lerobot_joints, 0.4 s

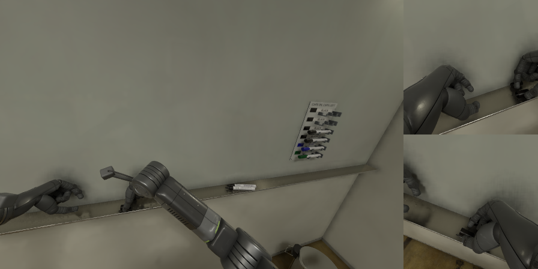R joints 77 2 -47 83 31 -83 62, 637 94 821, 0 42 -91, 100 0 -1, 10, tips 15 28 125, 15 64 125, 6 43 74, -10 40 66, -21 39 60. L joints 57 48 -23 103 62 -59 35, 638 232 856, 25 -52 -81, -95 1 -30, 12, tips 15 -27 124, 15 -66 125, 7 -44 74, -10 -40 66, -21 -39 59. Torso joints 124. Base. Head -17 6. Camera 225 -25 1232, 89 -29 -35, -28 -96 8
{"right_j1.pos": 77.1, "right_j2.pos": 1.6, "right_j3.pos": -46.7, "right_j4.pos": 83.3, "right_j5.pos": 30.7, "right_j6.pos": -83.4, "right_j7.pos": 62.5, "right_grip.pos": 11, "right_thumb_x.pos": 15.2, "right_thumb_y.pos": 28.4, "right_thumb_z.pos": 124.6, "right_index_x.pos": 15.3, "right_index_y.pos": 63.9, "right_index_z.pos": 124.8, "right_middle_x.pos": 6.4, "right_middle_y.pos": 43.4, "right_middle_z.pos": 74.3, "right_ring_x.pos": -9.8, "right_ring_y.pos": 40.2, "right_ring_z.pos": 66.2, "right_little_x.pos": -20.8, "right_little_y.pos": 39.1, "right_little_z.pos": 59.6, "left_j1.pos": 57.5, "left_j2.pos": 47.9, "left_j3.pos": -22.7, "left_j4.pos": 103.3, "left_j5.pos": 62.0, "left_j6.pos": -58.7, "left_j7.pos": 35.1, "left_grip.pos": 13, "left_thumb_x.pos": 15.2, "left_thumb_y.pos": -27.5, "left_thumb_z.pos": 123.9, "left_index_x.pos": 15.4, "left_index_y.pos": -66.0, "left_index_z.pos": 124.9, "left_middle_x.pos": 6.5, "left_middle_y.pos": -43.7, "left_middle_z.pos": 74.4, "left_ring_x.pos": -10.0, "left_ring_y.pos": -40.3, "left_ring_z.pos": 66.1, "left_little_x.pos": -20.9, "left_little_y.pos": -38.9, "left_little_z.pos": 59.4, "t1.pos": 123.5, "forward.pos": 0.0, "left.pos": 0.0, "turn_left.pos": 0.0, "pan.pos": -17.2, "tilt.pos": 5.8}

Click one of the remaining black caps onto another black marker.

{"right_j1.pos": 76.2, "right_j2.pos": 1.8, "right_j3.pos": -47.4, "right_j4.pos": 83.7, "right_j5.pos": 29.5, "right_j6.pos": -82.5, "right_j7.pos": 62.8, "right_grip.pos": 11, "right_thumb_x.pos": 15.3, "right_thumb_y.pos": 28.6, "right_thumb_z.pos": 124.6, "right_index_x.pos": 14.6, "right_index_y.pos": 65.7, "right_index_z.pos": 125.3, "right_middle_x.pos": 6.3, "right_middle_y.pos": 43.4, "right_middle_z.pos": 74.8, "right_ring_x.pos": -9.2, "right_ring_y.pos": 40.2, "right_ring_z.pos": 66.1, "right_little_x.pos": -20.6, "right_little_y.pos": 39.1, "right_little_z.pos": 59.7, "left_j1.pos": 57.5, "left_j2.pos": 47.8, "left_j3.pos": -22.7, "left_j4.pos": 103.2, "left_j5.pos": 62.1, "left_j6.pos": -58.7, "left_j7.pos": 35.0, "left_grip.pos": 13, "left_thumb_x.pos": 15.3, "left_thumb_y.pos": -27.2, "left_thumb_z.pos": 123.9, "left_index_x.pos": 15.3, "left_index_y.pos": -66.3, "left_index_z.pos": 124.9, "left_middle_x.pos": 6.5, "left_middle_y.pos": -43.6, "left_middle_z.pos": 74.4, "left_ring_x.pos": -10.1, "left_ring_y.pos": -40.6, "left_ring_z.pos": 66.0, "left_little_x.pos": -20.5, "left_little_y.pos": -38.9, "left_little_z.pos": 59.3, "t1.pos": 123.4, "forward.pos": 0.0, "left.pos": 0.1, "turn_left.pos": 0.0, "pan.pos": -17.1, "tilt.pos": 5.8}
